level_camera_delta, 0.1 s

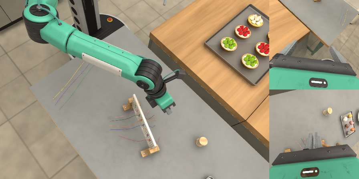R 173 696 214, 46 85 -26, 37 -46 -81, 8. L 134 693 757, -17 65 -74, -98 -4 19, 110. Camera 828, 6 92 39, 100 -7 0

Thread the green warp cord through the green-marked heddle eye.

R465484534507494500501 L500500500500500500500
